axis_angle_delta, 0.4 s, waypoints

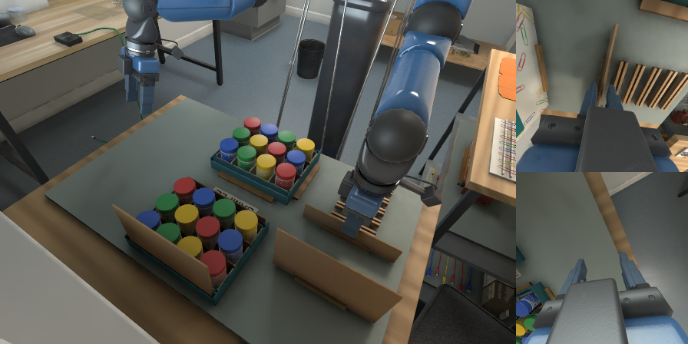R 511 -332 114, 29 -7 -95, -26 -97 -1, 63. L 522 250 65, 0 0 -100, -100 0 0, 20. Base. Camera 899 249 546, -59 -34 -73, -53 85 4

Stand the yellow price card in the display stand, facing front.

right position: 0.0 0.0 0.0
left position: -0.1 0.0 -0.1; rotation: -0.94 -0.33 0.06 0.1; gripper: 0.0
base: 0.0 0.0 0.0
